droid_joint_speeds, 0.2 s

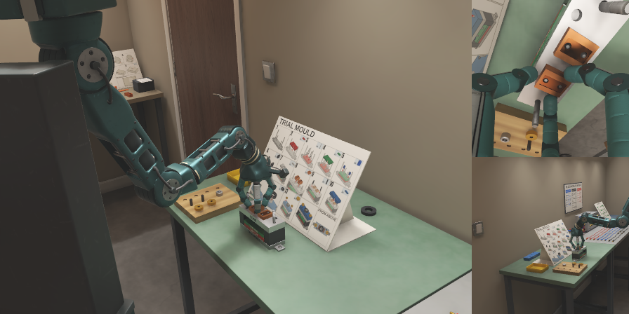R joints 26 18 86 -13 -67 -161, 487 -226 92, -1 1 -100, -71 70 1, 37, tips 0 -26 152, 23 13 151, -24 14 152. Torso joints 831. Base. Camera -632 -500 746, 88 26 -39, 25 -97 -7

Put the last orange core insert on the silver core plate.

[-0.07, -0.08, 0.40, -0.04, -0.18, 0.06, 0.74, 0.000, 0.000, 0.000, 0.005, 0.004, 0.002, 0.006, -0.004, -0.001, 0.000, 0.000, 0.000, 0.00]
